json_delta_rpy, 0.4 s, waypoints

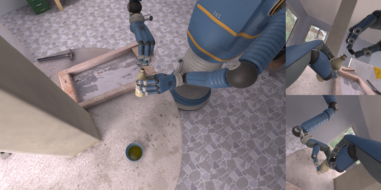R 656 -43 347, 38 39 -84, 8 89 45, 23, tips 27 48 198, 37 98 200, 7 95 199, -22 92 194. L 709 16 236, 63 -70 -33, -73 -41 -54, 57, tips 28 -31 198, 37 -114 200, 7 -115 199, -22 -111 193. Camera 975 443 1100, -22 -35 -91, -83 55 -1

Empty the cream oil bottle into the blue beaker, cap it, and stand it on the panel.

{"right": {"position": {"x": 8.2, "y": 5.9, "z": -6.2}, "rotation": {"roll": -2.3, "pitch": 1.6, "yaw": -0.3}, "grip": 0.05, "thumb": {"thumb_x": 1.6, "thumb_y": 14.0, "thumb_z": -3.2}, "index": {"index_x": -1.0, "index_y": -10.0, "index_z": -3.0}, "middle": {"middle_x": 1.0, "middle_y": -2.0, "middle_z": -1.0}, "ring": {"ring_x": 0.0, "ring_y": -0.1, "ring_z": 0.0}}, "left": {"position": {"x": 0.0, "y": -0.1, "z": 0.1}, "grip": 0.28, "thumb": {"thumb_x": 0.9, "thumb_y": -30.8, "thumb_z": -7.0}, "index": {"index_x": -0.3, "index_y": 18.0, "index_z": -4.0}, "middle": {"middle_x": 0.0, "middle_y": 9.0, "middle_z": -2.7}, "ring": {"ring_x": 0.2, "ring_y": 1.8, "ring_z": -0.3}}}
